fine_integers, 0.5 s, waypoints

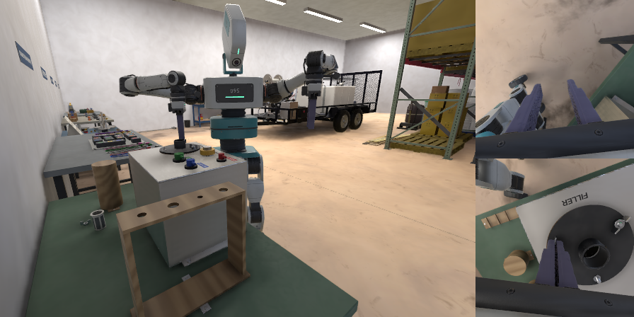R 340 -268 329, 0 0 -100, 100 4 0, 2. L 462 291 388, 0 0 -100, 95 -33 0, 47. Base. Camera 1362 -122 522, -95 10 -28, 11 99 -2
34011,-26815,32882,21745,22643,20,236,46206,29055,38834,25578,18216,19,4656,0,0,0

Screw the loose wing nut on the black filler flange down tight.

34058,-26936,32931,30120,8884,-9,0,46234,29023,38845,25584,18209,26,4656,11,6,3
